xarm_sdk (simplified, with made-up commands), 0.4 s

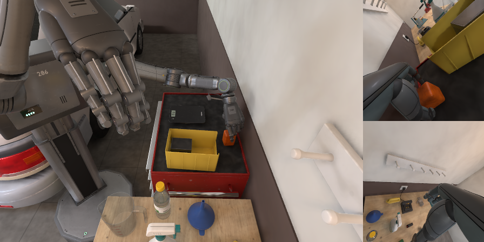R 735 66 597, 0 0 -100, 100 0 0, 114, tips 18 -13 147, 25 124 148, 5 125 149, -15 125 145, -33 123 122. L 659 641 71, 11 14 -98, -77 64 0, 48, tips 18 -11 148, 18 -101 149, 8 -52 89, -12 -48 78, -25 -46 71. Camera 1012 -51 790, -54 53 -66, 69 72 1
right.set_servo_cartesian([734.6, 66.0, 597.3, -179.9, 0.1, 90.0])
right.set_gripper_position(850)
right.move_thumb(17.8, -12.7, 147.0)
right.move_index(25.1, 124.1, 148.4)
right.move_middle(4.7, 124.6, 149.1)
right.move_ring(-14.9, 125.1, 144.7)
right.move_little(-33.4, 122.9, 122.4)
left.set_servo_cartesian([659.0, 641.4, 71.2, 179.9, 10.2, -129.8])
left.set_gripper_position(354)
left.move_thumb(17.9, -10.9, 148.1)
left.move_index(18.0, -100.7, 149.3)
left.move_middle(7.7, -52.0, 88.5)
left.move_ring(-11.8, -47.9, 78.4)
left.move_little(-25.5, -46.3, 71.4)

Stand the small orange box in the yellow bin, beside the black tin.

right.set_servo_cartesian([734.7, 65.9, 597.2, -179.8, 0.2, 90.0])
left.set_servo_cartesian([659.3, 640.9, 71.8, 179.8, 10.2, -129.9])
left.set_gripper_position(284)
left.move_thumb(18.0, -17.8, 148.1)
left.move_index(18.1, -93.5, 149.3)
left.move_middle(7.7, -51.9, 88.5)
left.move_ring(-11.8, -47.9, 78.2)
left.move_little(-25.2, -46.3, 71.5)
